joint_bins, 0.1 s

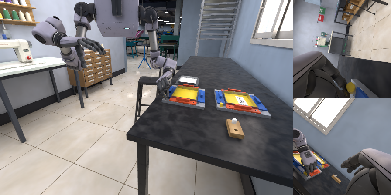R joints 21 10 117 78 -92 -40, 487 -92 1034, 11 55 -83, 17 81 56, 96, tips 15 -12 123, 26 105 124, 5 106 125, -16 106 122, -40 102 103. L joints -14 11 120 32 -46 -69, 474 269 837, 64 21 -74, -51 84 -21, 0, tips 15 -41 125, 21 -52 126, 5 -44 74, -11 -40 66, -27 -37 60. Torso joints 450. Base. Camera 1167 78 1132, -91 11 -40, 11 99 2

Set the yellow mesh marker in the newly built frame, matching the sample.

128 128 128 128 128 128 255 128 128 128 128 128 128 128 128 128 128 128 128 128 128 128 128 129 128 129 129 129 0 128 127 128 128 129 128 128 128 127 128 128 127 128 128 127 128 128 128 128
